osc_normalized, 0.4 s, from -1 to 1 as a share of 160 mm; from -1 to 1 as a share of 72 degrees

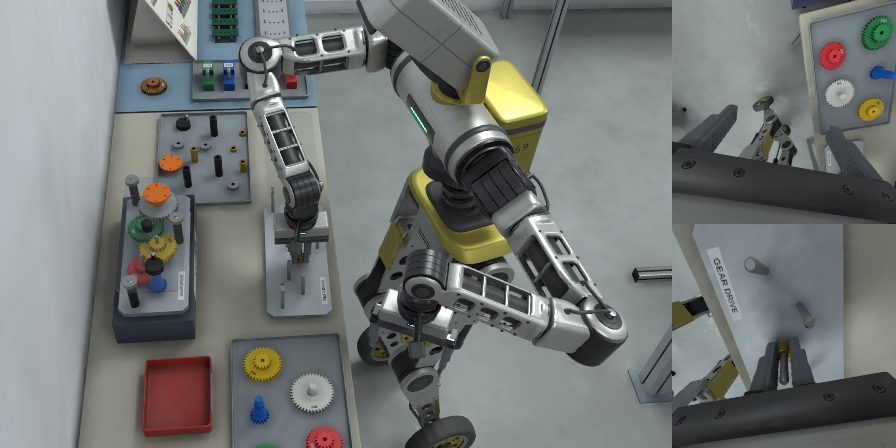R 345 -6 884, 0 0 -100, 97 -25 0, 15. L 297 394 1092, 0 0 -100, 77 -64 0, 110. Base. Camera 726 1016 2261, -27 -60 -76, -93 36 5

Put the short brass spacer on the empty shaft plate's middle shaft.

[0.001, 0.000, -0.019, 0.000, 0.000, 0.000, 1.00, 0.000, 0.000, 0.000, 0.000, 0.000, 0.000, -1.00, 0.000, 0.000, 0.000]
